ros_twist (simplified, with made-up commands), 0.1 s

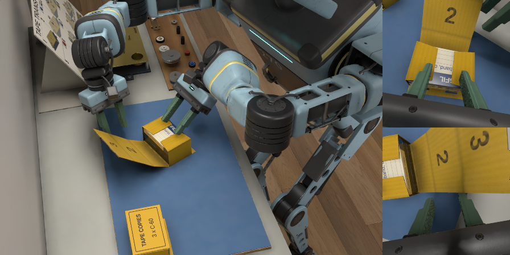R 597 -82 99, -4 29 -96, 99 15 0, 40. L 461 -25 82, 73 3 -68, 4 -100 0, 46. Base. Camera 969 807 1046, -40 -58 -71, -83 56 0

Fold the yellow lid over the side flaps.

right_twist: {linear: {x: 0.037, y: -0.024, z: -0.019}, angular: {x: 0.58, y: 0.07, z: -0.12}}
right_gripper: {position: 0.040}
left_twist: {linear: {x: 0.000, y: 0.000, z: 0.000}, angular: {x: 0.00, y: 0.00, z: 0.00}}
left_gripper: {position: 0.046}
cmd_vel: {linear: {x: 0.000, y: 0.000}, angular: {z: 0.00}}
